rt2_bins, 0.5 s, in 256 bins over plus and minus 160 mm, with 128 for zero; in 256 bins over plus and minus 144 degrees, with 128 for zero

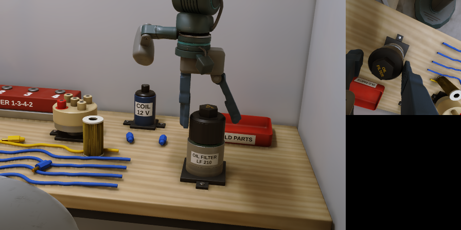R 596 -212 114, -1 1 -100, -9 100 1, 84. Camera -271 -270 429, 94 10 -33, 12 -99 4

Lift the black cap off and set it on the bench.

0 155 113 128 127 128 75 17
